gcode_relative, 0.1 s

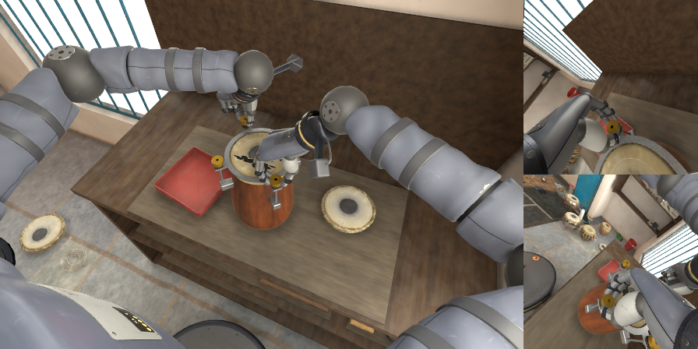R 469 -67 297, 0 -1 -100, -15 99 -1, 19, tips 18 30 124, 23 65 125, 6 64 124, -10 43 56, -22 42 51. L 611 80 297, 0 -1 -100, -59 -81 1, 19, tips 16 -30 124, 24 -63 125, 6 -65 124, -10 -43 56, -22 -42 51. Base. Camera 143 -209 789, 53 29 -80, 43 -90 -4

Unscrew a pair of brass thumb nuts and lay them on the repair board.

T1 G91 G1 X0.0 Y0.0 Z0.0 A0.0 B-0.1 C11.5 S4.6
T2 G91 G1 X-0.1 Y0.2 Z0.5 A0.2 B0.4 C11.8 S4.4
